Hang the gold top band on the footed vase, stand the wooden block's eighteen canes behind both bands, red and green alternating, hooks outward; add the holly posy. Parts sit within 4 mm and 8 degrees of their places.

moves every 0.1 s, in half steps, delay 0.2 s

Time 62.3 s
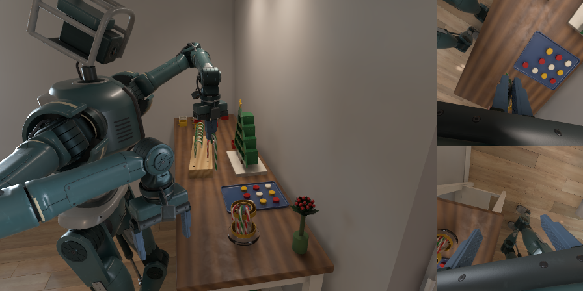C523 R468613370500600500420500440096e409561325 L492595478498600501580501561008e477528548

L527500391500392497500e518476385
L527500391500394497500e510480385
L527500391500394497500e501486383
L524502394500396497500
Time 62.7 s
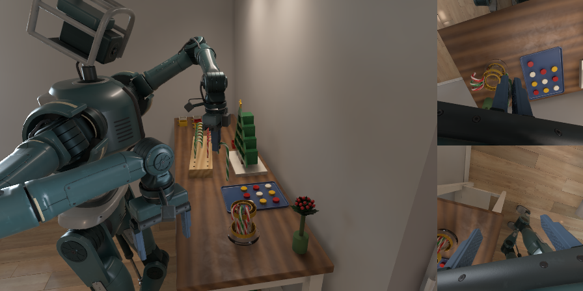C523 R468613370500600500420500440096e409561325 L497595455499600501515500599008e481523523

L521506408500410497500
L517510429500430497500
L511514460499458499500
L506514483499480499500
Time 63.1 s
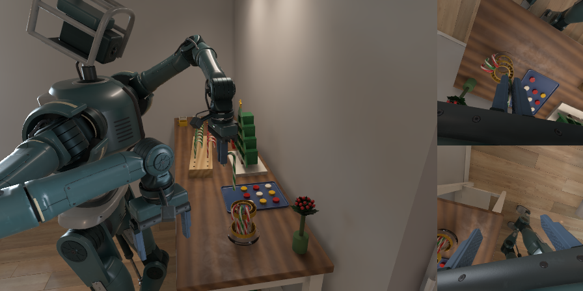C523 R468613370500600500420500440096e409561325 L501596434499600501449499586008e480523502

L501508496
hold
hold
L500506500
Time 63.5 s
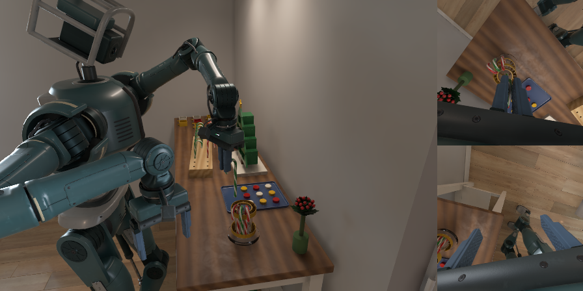C523 R468613370500600500420500440096e409561325 L502598431500600500437499578008e479524499

L500514500
L500528500
L501540501
L501552501
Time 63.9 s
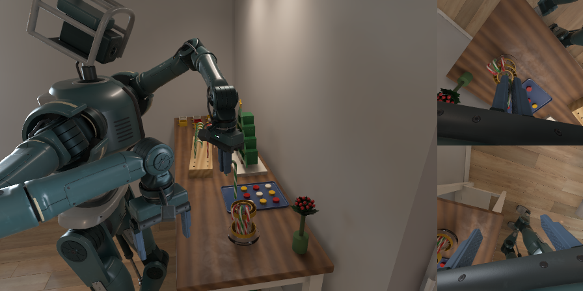C523 R468613370500600500420500440096e409561325 L502601431500600500438500578008e480525499

L500558500
L499562501
L500564500
L500570500
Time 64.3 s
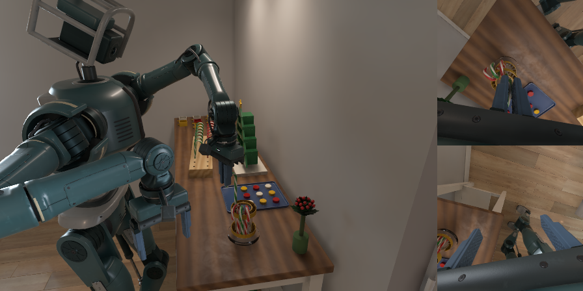C523 R468613370500600500420500440096e409561325 L503613431500600500438499578008e482531498

L500572500
L500572500e514548494
L500564500e516552499
L500552500
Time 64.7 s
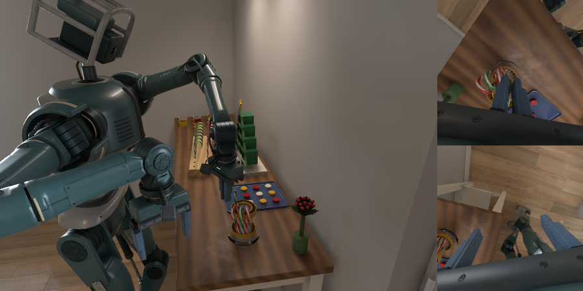C523 R468613370500600500420500440096e409561325 L503628431500600501438499578008e485539495

L500538500e508534500
L500524500e508530506
L500512500500500500504e506520506
hold
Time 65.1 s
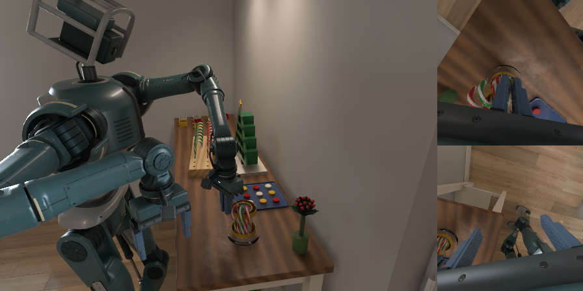C523 R468613370500600500420500440096e409561325 L503636431500600501438499578008e487547496

L500502500
hold
hold
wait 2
L500492500
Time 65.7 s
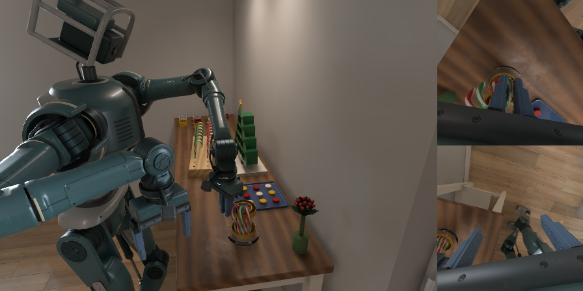C523 R468613370500600500420500440096e409561325 L503637431500600501438499578012e487548496

L500480500
L501460501500502500500
L500444508500506500500
L497442531500524500500
L494450557499544501500
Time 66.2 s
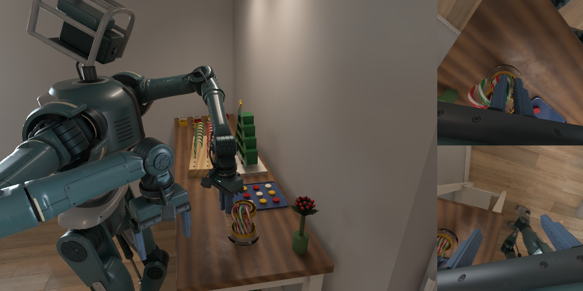C523 R468613370500600500420500440096e409561325 L503631431500600501438500579012e487544498

L493470592500570503500
L492488616500590503503
L489500630500600503500
L489502633500602503500
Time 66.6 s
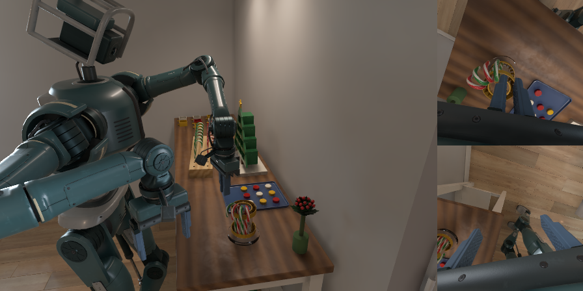C523 R468613370500600500420500440096e409561325 L502623445499600500472500596012e488538517

L490504634500604503500
L490504634499604501500
L489502633499604501500e451508623
L487502634501604501503e441508616
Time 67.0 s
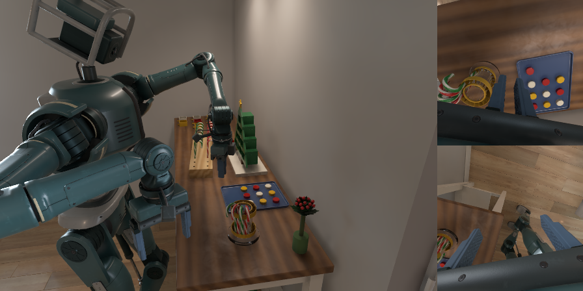C523 R468613370500600500420500440096e409561325 L500623473499600500544501590015e483540544

L489502633501604501500e431514612
L489502633500604503500e420522609
L489504630499604501500e410538605
L490504629499602501503e405548592
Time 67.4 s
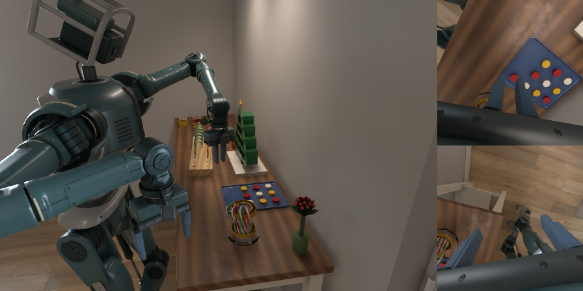C523 R468613370500600500420500440096e409561325 L498623501499600500593501537018e469543569

L492502627500600503500
L489502627500598503500
L490502626499598501500
L492502624499596501500
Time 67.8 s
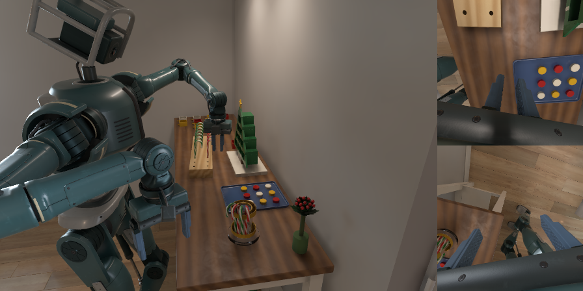C523 R468613370500600500420500440096e409561325 L496624528498600500594502466021e448552586

L492502622499596501500
L492502619499594501503
L492506610499588501500
L493512595500576503500
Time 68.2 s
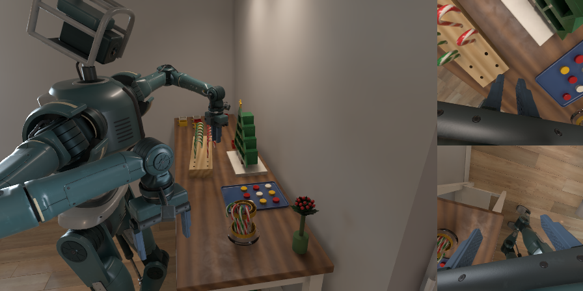C523 R468613370500600500420500440096e409561325 L494625553497600499552501414021e430559593

L494516571501556501500
L499516538500532500500
L500512514
L500508503
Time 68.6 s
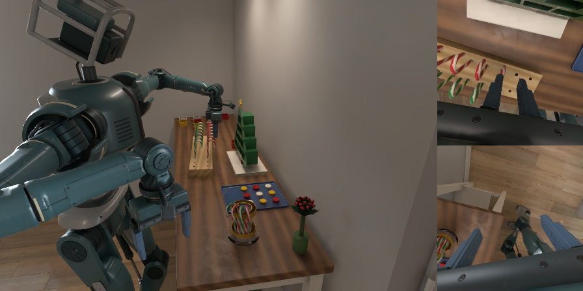C523 R468613370500600500420500440096e409561325 L493627571497600500506500400024e423562594

hold
hold
hold
L501504499
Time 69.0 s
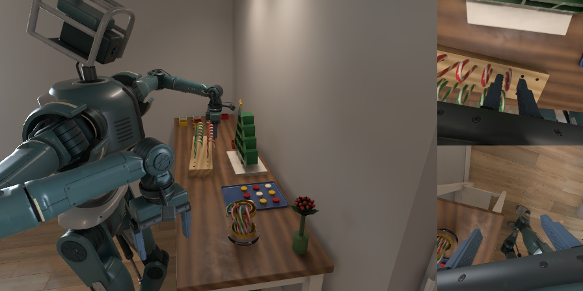C523 R468613370500600500420500440096e409561325 L493628572497600500504500400024e423562594

L503512500
L501526501
L501534501
L500538500
L501536499
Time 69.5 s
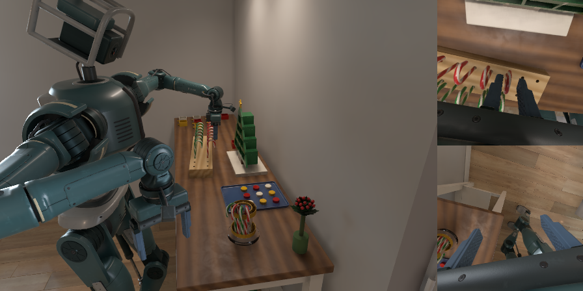C523 R468613370500600500420500440096e409561325 L493632572497600500504500400024e425562594

L500528500
L500518500500500500484
L500508500
hold
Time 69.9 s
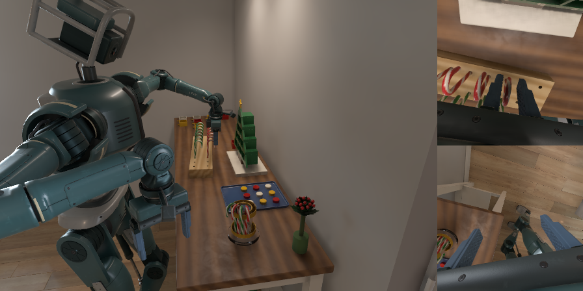C523 R468613370500600500420500440096e409561325 L494639572497600500504500400023e426562594

hold
L500498500
L500490500
L500478500500500500497
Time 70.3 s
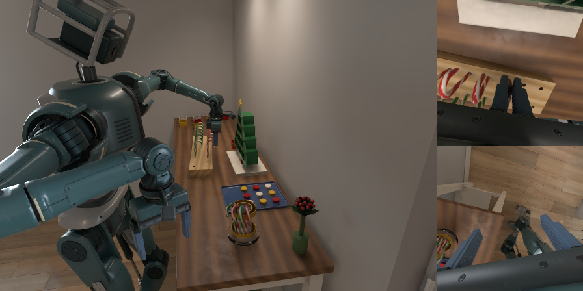C523 R468613370500600500420500440096e409561325 L494639572497600500504500400008e426562594

L500454497
L501430493
L503408477
L504396459
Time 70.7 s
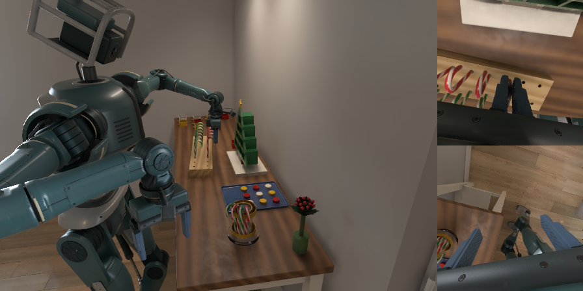C523 R468613370500600500420500440096e409561325 L494633572497600500504500400008e424562594

L504392439
L506394424500498500500
L506404412500488500500
L506418407500476500500e555460484
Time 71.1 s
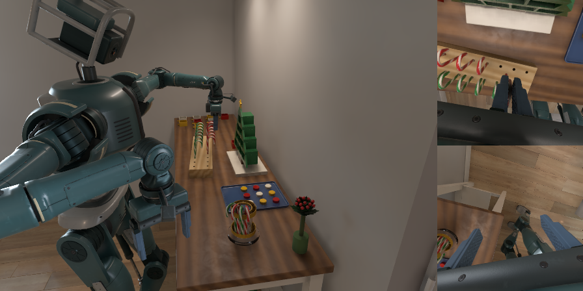C523 R468613370500600500420500440096e409561325 L494611562497600500504500400008e428559593

L506446398500450500500e562452477
L507470388501424499500
L507488383501406499500
L506496381501400499500
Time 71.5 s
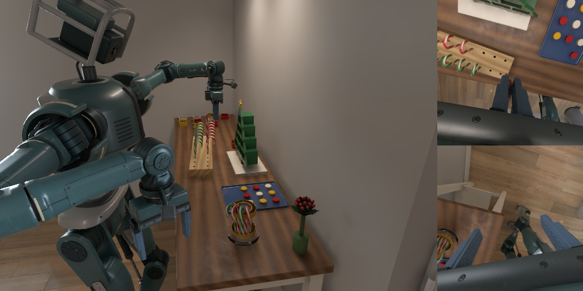C523 R468613370500600500420500440096e409561325 L495596542497600500529501404008e441550589

L507502383501396499500e578456448
L508502381501394499500e578450436
L508500378500392497500e576450426
L508500376500392497500e573450415
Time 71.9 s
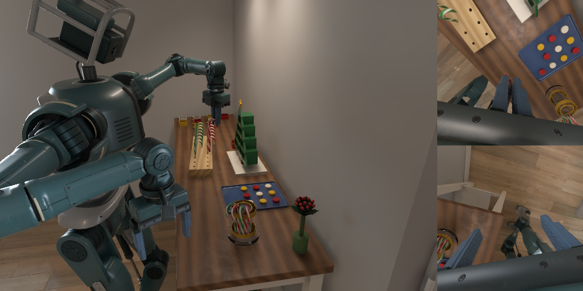C523 R468613370500600500420500440096e409561325 L496595517498600501585502447008e457540578

L508500376500390497500e569454405
L508502376500390497500e562456398
L510500374499390499500e554460390
L510500374499390499500e544462385
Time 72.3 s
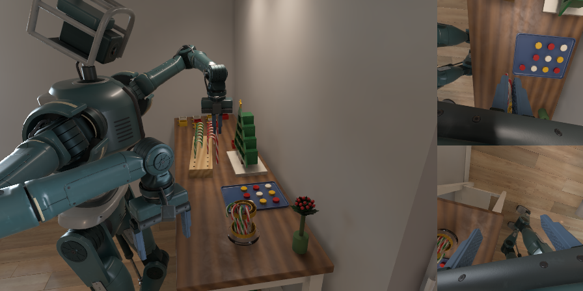C523 R468613370500600500420500440096e409561325 L497595492498600501598502521008e472530558

L508500376500388497500e534466381
L508500376500388497500e524468377
L508500376500390497500e513474374
L510500377500392497500e504480374
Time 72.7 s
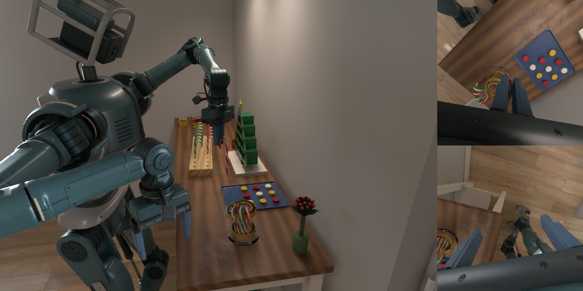C523 R468613370500600500420500440096e409561325 L498595466498600501554500584008e479523533

L507504391499404496500
L506510412499422496500
L504514445499450499500
L503514475499476499500
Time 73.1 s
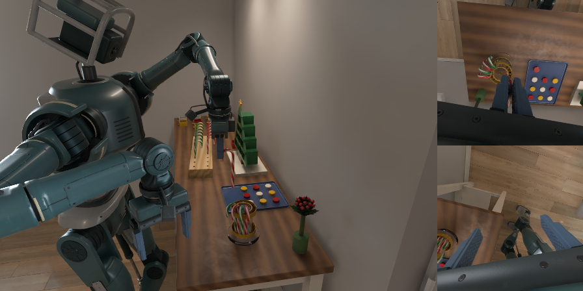C523 R468613370500600500420500440096e409561325 L499596442500600501485499599008e479520509

L501510493499492499500
hold
hold
L501500501500500500500
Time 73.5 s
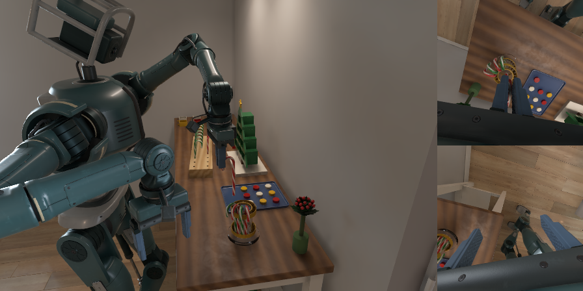C523 R468613370500600500420500440096e409561325 L499598436500600500468500595008e479521505

hold
L501504501
L499510501
L499524501
L499538501
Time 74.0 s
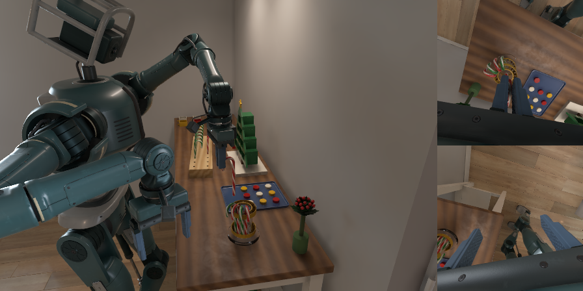C523 R468613370500600500420500440096e409561325 L499599437500600500468500595008e479521506

L499550501
L499556501
L499562501
L500564500
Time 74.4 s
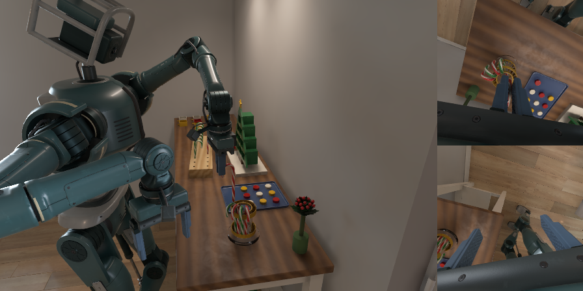C523 R468613370500600500420500440096e409561325 L499607437500600500468500595008e481525504

L500568500
L500572500
L500572500
L500568500
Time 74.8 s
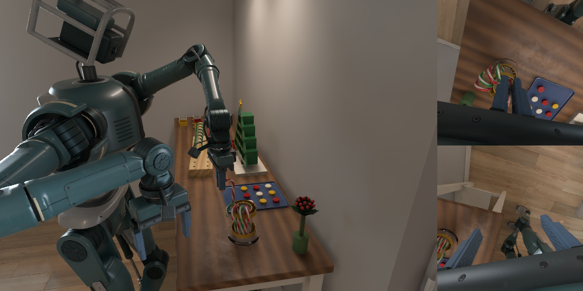C523 R468613370500600500420500440096e409561325 L499621437500600500468500595008e484532501

L500554500
L500542500
L500526500e507524501
L500514500500500500504e508524508
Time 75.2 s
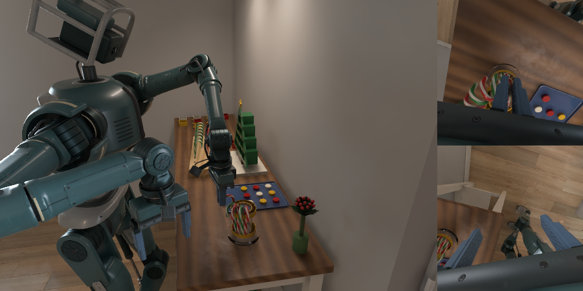C523 R468613370500600500420500440096e409561325 L499634437500600500468500595008e486539499

Le506514508
L500502500
hold
hold
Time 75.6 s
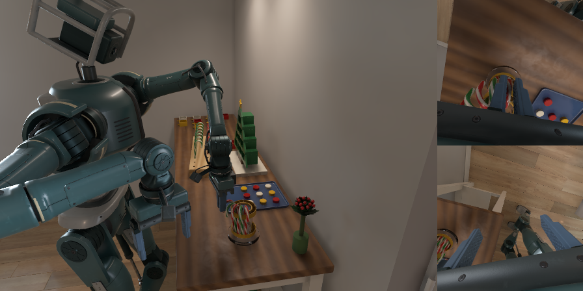C523 R468613370500600500420500440096e409561325 L499637437500600500468500595012e487542500

hold
L500492500
L500480500
L500456503500502500500
L499440513500508500500
L496440538500528500500
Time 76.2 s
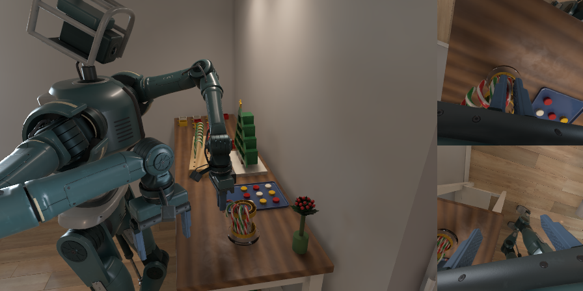C523 R468613370500600500420500440096e409561325 L499634437500600500469500595012e486540501

L489452568500550503500
L483474602500574503500
L478492624500590503503
L475502636500600503500
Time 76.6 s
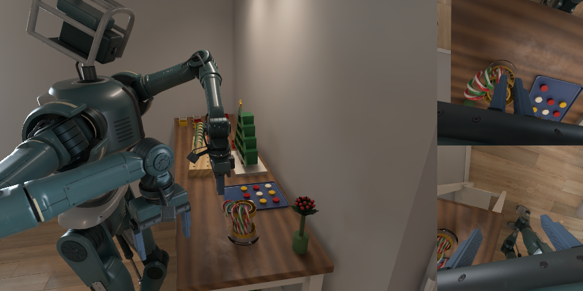C523 R468613370500600500420500440096e409561325 L498623447500600500493500600012e486533516

L475502639500602503500e472502636
L475502639501602501500e459504632
L475502639500602500503e444510633
L475504639499604501500e431532640
